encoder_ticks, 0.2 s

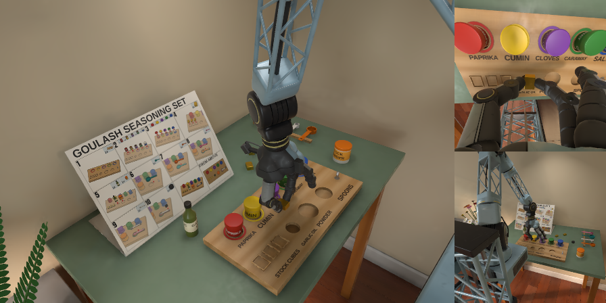R joints -33 38 -33 130 32 26 62, 522 13 100, -8 -11 -99, 7 -99 10, 16, tips 0 -22 175, 30 95 176, 0 18 178, -30 94 176. Torso joints 645. Camera 166 518 686, 60 -55 -58, -70 -72 -5
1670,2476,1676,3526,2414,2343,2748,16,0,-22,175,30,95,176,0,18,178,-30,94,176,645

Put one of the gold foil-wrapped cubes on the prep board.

1584,2482,1672,3532,2418,2353,2819,1,0,-14,172,30,95,177,0,4,173,-30,95,177,645
